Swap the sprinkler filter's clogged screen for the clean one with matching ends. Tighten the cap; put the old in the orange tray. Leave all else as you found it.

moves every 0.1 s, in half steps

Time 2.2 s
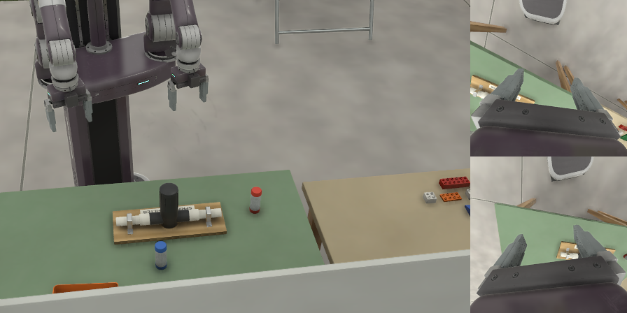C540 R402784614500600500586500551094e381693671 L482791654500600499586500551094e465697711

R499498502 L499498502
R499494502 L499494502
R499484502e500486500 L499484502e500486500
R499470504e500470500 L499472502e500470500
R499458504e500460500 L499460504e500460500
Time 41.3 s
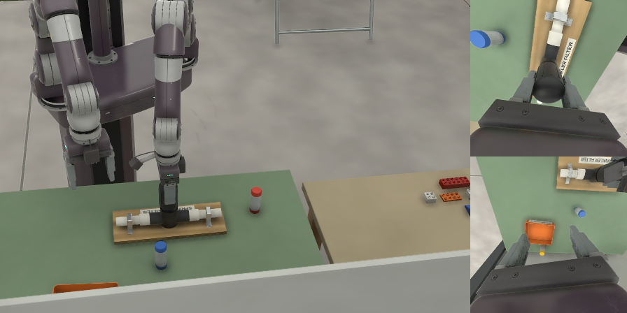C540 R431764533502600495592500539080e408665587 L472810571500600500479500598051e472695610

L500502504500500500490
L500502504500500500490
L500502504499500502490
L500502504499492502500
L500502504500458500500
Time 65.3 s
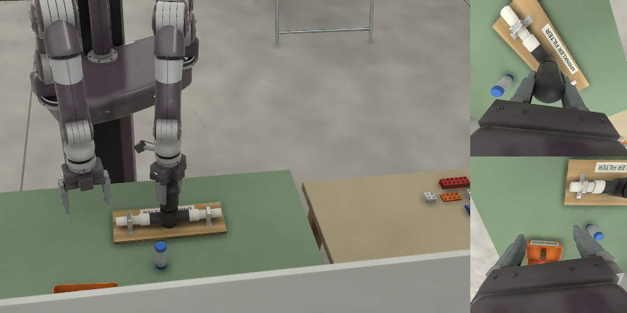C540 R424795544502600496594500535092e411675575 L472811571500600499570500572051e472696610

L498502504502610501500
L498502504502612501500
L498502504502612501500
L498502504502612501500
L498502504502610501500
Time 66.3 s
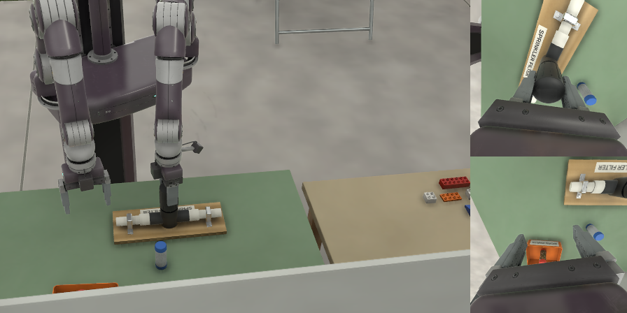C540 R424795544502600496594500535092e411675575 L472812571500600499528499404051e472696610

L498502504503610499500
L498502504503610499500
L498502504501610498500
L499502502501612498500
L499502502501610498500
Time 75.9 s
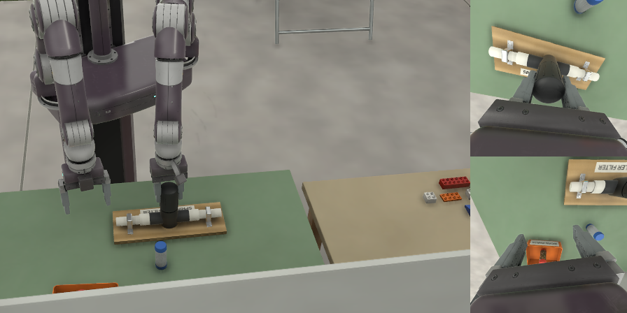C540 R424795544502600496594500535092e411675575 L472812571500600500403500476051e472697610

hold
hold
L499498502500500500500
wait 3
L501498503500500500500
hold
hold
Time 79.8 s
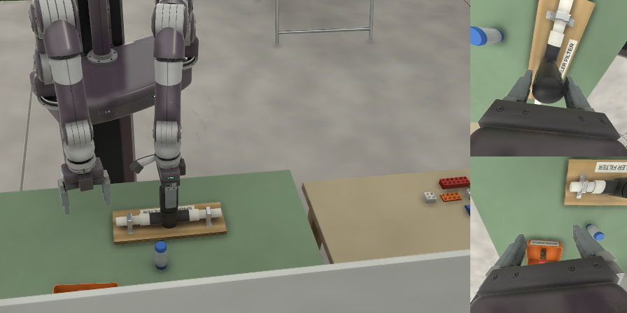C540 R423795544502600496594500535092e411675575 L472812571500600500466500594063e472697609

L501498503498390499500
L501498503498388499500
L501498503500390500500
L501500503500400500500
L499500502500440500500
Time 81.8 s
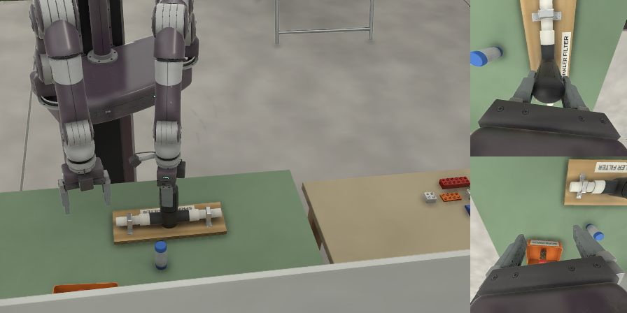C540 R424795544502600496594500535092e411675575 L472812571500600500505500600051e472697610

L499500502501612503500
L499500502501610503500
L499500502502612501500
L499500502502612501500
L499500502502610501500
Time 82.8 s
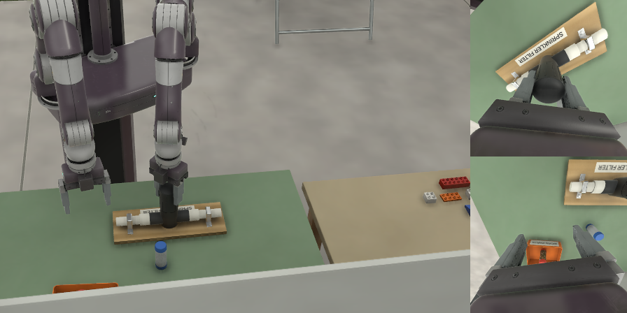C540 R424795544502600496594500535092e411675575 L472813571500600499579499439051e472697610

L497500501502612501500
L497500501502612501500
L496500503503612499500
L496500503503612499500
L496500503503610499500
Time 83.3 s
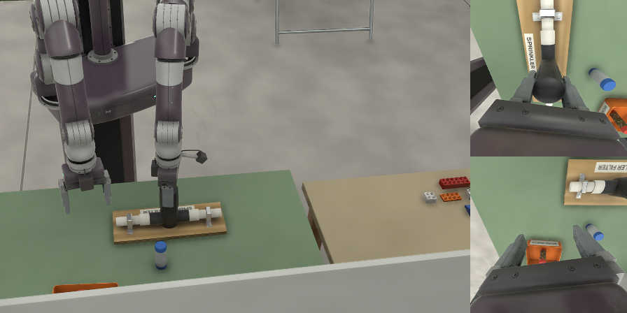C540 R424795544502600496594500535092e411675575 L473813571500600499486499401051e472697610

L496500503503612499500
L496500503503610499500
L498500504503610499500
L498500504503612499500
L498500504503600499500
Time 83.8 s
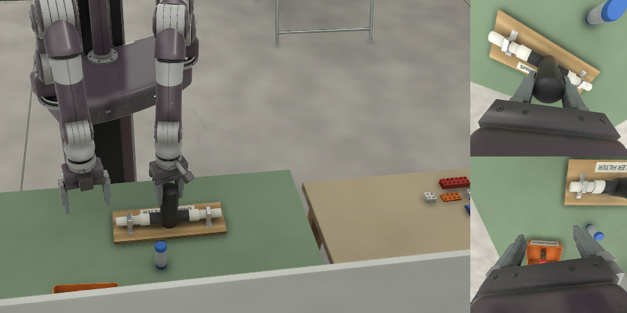C540 R424795544502600496594500535092e411675575 L472813571500600499408499462051e472697609

L498498504501560498500
hold
hold
L498498504501500498512
hold
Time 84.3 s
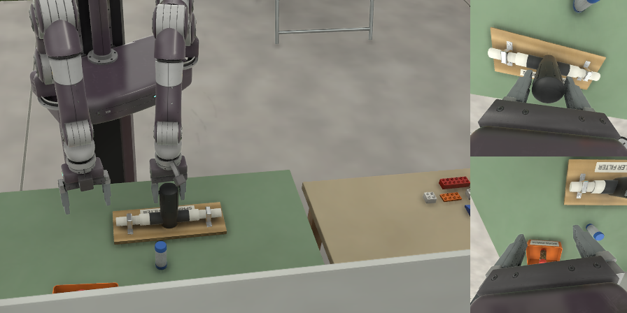C540 R424795544502600496594500535092e411675575 L472813571500600500402500478063e472697609

hold
L501498503500474500500
L501500503500434500500
L501500503500408500500
L501498503500402500500
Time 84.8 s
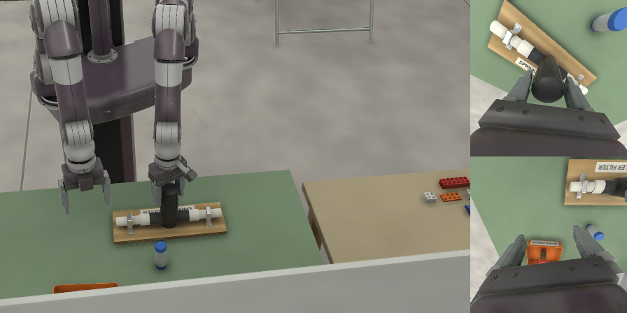C540 R424795543502600496594500535092e411675575 L472813571500600500425500434063e472697609

L501498503501402498500
L501498503501402498500
L499498502498400499500
L501498503498402499500
L501498503500402500500
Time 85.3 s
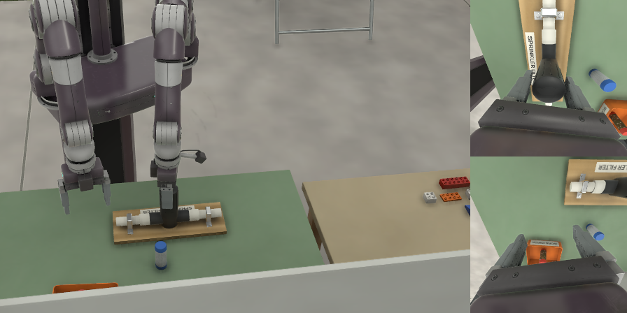C540 R423795543502600496594500535092e411675575 L472813571500600500508500400063e472697609

L501498503500402500500
L499498502500402500500
L499498502500402500500
L501498503500402500500
L501498503501402498500
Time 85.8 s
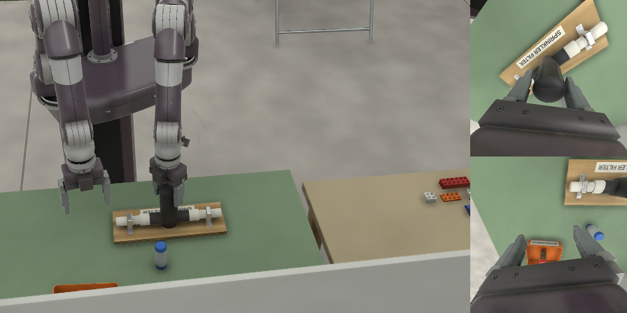C540 R423795543502600496594500535092e411675575 L472813571500600500584500446063e472697609

L501498503501426498500
L501500503500468500500
hold
L501498503500500500460
L499498502500500500460
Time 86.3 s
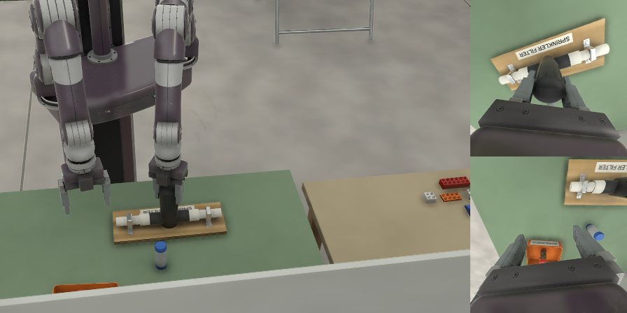C540 R424795543502600496594500535092e411675575 L472813571500600501595500468051e472698609

L498498504500500500460
L498498504500500500490
L498498504500502500490
L498498504499528502490
L498498504499568502500
L498498504499594502500
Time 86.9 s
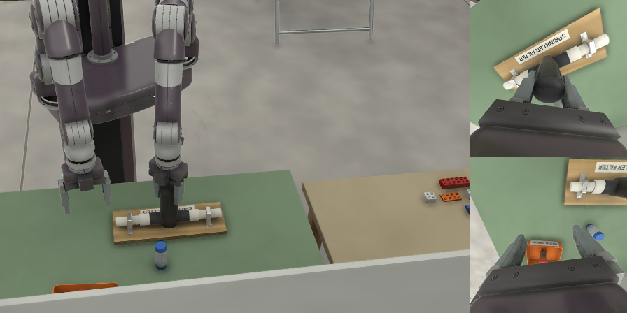C540 R424795543502600496594500535092e411675575 L472813571500600500589500454051e472697609

L498498504499602502500
L498498504499602502500
L499498502501604503500
L499498502501602503500
L499498502501602503500
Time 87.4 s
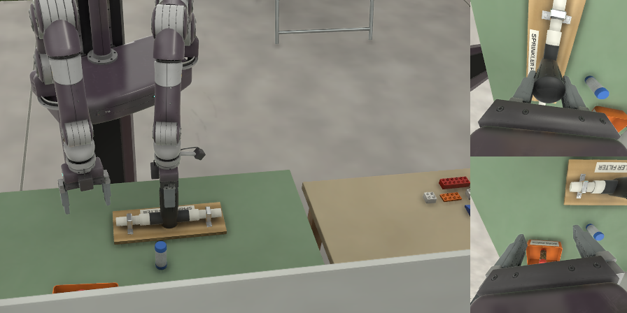C540 R423795544502600496594500535092e411675575 L472813571501600500505500400051e472698609

L499498502501576503500
L499498502501534503500
L499498502501510503500
hold
hold
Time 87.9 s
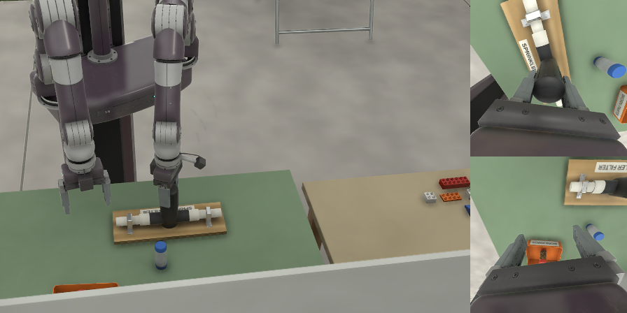C540 R423795544502600496594500535092e411675575 L472813571501600499472500404051e472697609

L499498502501508503500
L499498502501518503500
L499498502501518503500
hold
hold
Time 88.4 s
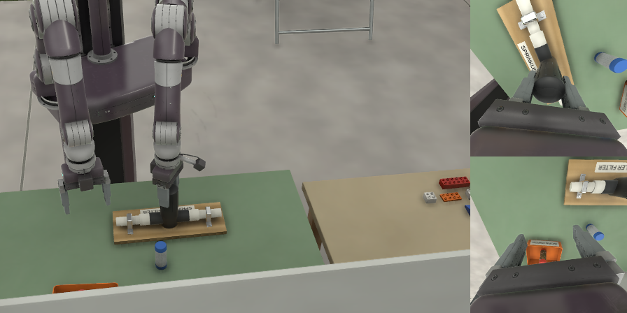C540 R423795544502600496594500535092e411676575 L472813571501600499464500407051e472697609

L499498502501510503500
L499498502501514503500
L499498502502512501500
hold
hold
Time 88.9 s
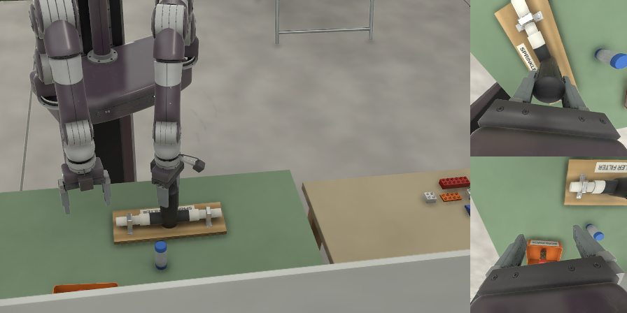C540 R424795544502600496594500535092e411676575 L472813571501600499458500409051e472697609

L499498502501508503500
L499498502501514503500
L499498502502512501500
hold
L499498502502508501500
hold
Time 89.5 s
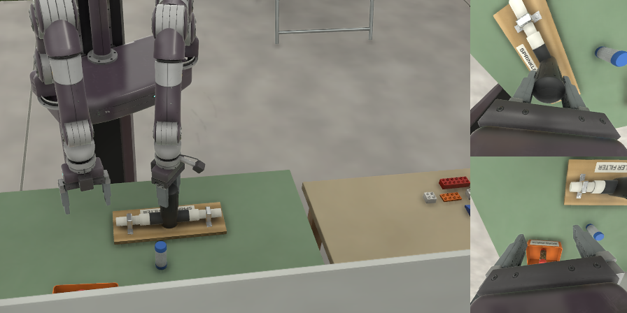C540 R424795544502600496594500535092e411675575 L472813571501600499455500411051e472697609

hold
L499498502502508501530
hold
hold
hold
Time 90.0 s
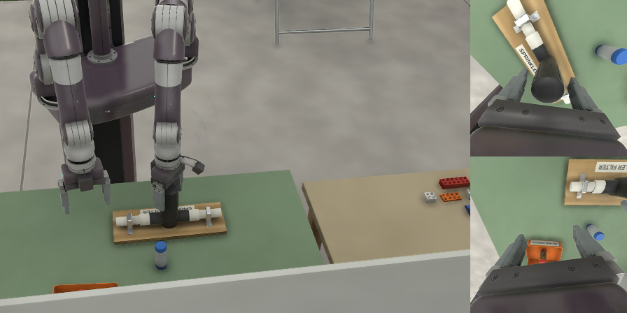C540 R423795543502600496594500535092e411675575 L472813571500600500452500412081e472698609

L500494504500502500504
L500476504
L500452504500500500508
L500426504
L499410511
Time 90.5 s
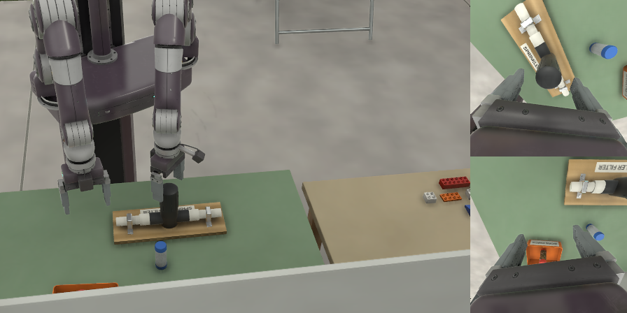C540 R423795543502600496594500535092e411675575 L472801571500600500452500412093e472691613

L500416538
L500436560
L502458561
L502474547
L501488525
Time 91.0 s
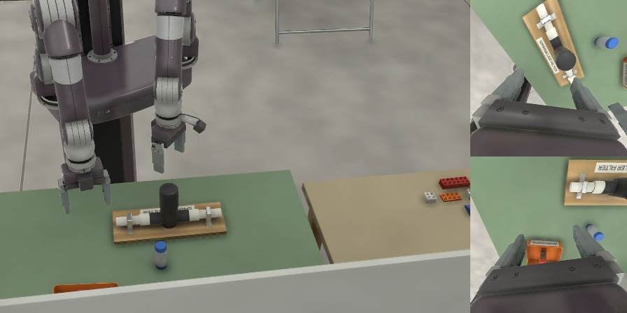C540 R424795544502600496594500535092e411676575 L472788584500600499452500412093e472677627

hold
hold
hold
hold
hold
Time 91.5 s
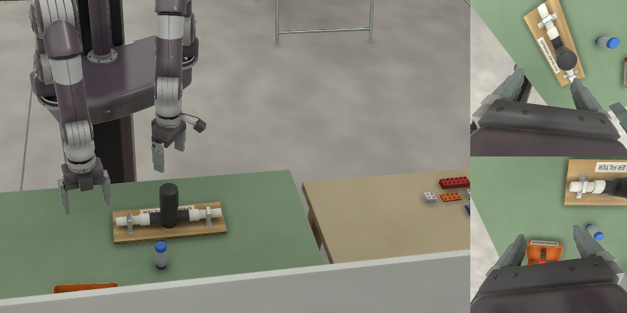C540 R424795543502600496594500535092e411676575 L472788584500600500452500412093e472677627

L502498505
L502498505
L502500505
hold
hold
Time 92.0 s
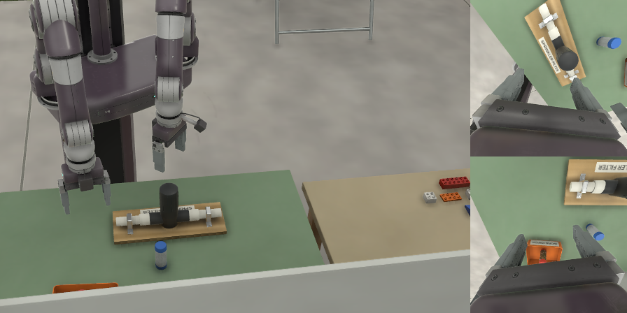C540 R424795544502600496594500535092e411676575 L473788584500600500452500412093e472677627

hold
hold
L499498502
hold
hold
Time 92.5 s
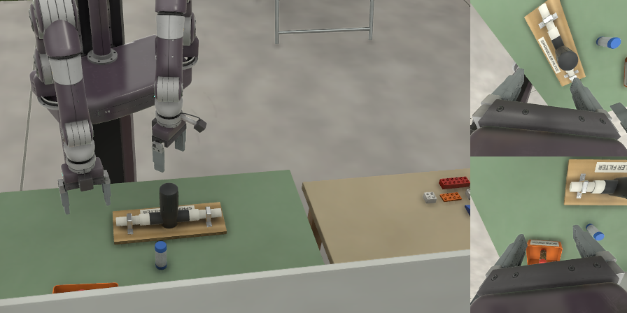C540 R424795544502600496594500535092e411676575 L472788584500600500452500412093e472677627

done
